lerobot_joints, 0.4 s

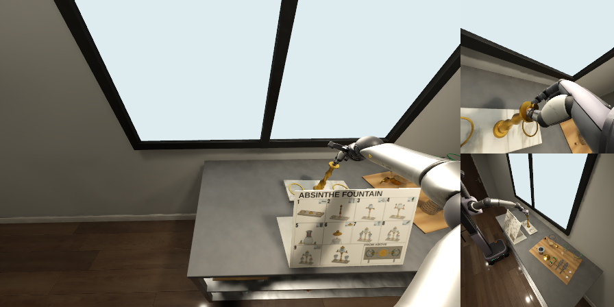R joints 131 50 17 67 111 31 -133, 614 -459 225, 15 13 -98, 79 -61 4, 2, tips 12 29 103, 13 50 104, 6 38 52, -8 36 47. Torso joints 827. Base. Head 0 41. Camera 137 -4 688, 75 0 -66, 0 -100 0
{"j1.pos": 131.1, "j2.pos": 49.8, "j3.pos": 16.7, "j4.pos": 66.6, "j5.pos": 110.8, "j6.pos": 31.0, "j7.pos": -132.5, "grip.pos": 3, "thumb_x.pos": 11.9, "thumb_y.pos": 28.9, "thumb_z.pos": 103.3, "index_x.pos": 13.2, "index_y.pos": 49.9, "index_z.pos": 104.5, "middle_x.pos": 5.7, "middle_y.pos": 38.1, "middle_z.pos": 52.3, "ring_x.pos": -8.3, "ring_y.pos": 35.9, "ring_z.pos": 47.2, "t1.pos": 827.2, "forward.pos": 0.0, "left.pos": 0.0, "turn_left.pos": 0.0, "pan.pos": -0.2, "tilt.pos": 40.9}

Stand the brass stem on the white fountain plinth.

{"j1.pos": 131.1, "j2.pos": 50.6, "j3.pos": 16.9, "j4.pos": 66.4, "j5.pos": 110.8, "j6.pos": 31.1, "j7.pos": -133.5, "grip.pos": 0, "thumb_x.pos": 15.8, "thumb_y.pos": 51.8, "thumb_z.pos": 93.4, "index_x.pos": 18.4, "index_y.pos": 25.7, "index_z.pos": 92.4, "middle_x.pos": 5.7, "middle_y.pos": 38.2, "middle_z.pos": 52.3, "ring_x.pos": -8.3, "ring_y.pos": 35.9, "ring_z.pos": 47.1, "t1.pos": 827.2, "forward.pos": -0.1, "left.pos": 0.2, "turn_left.pos": 0.0, "pan.pos": -0.2, "tilt.pos": 40.9}
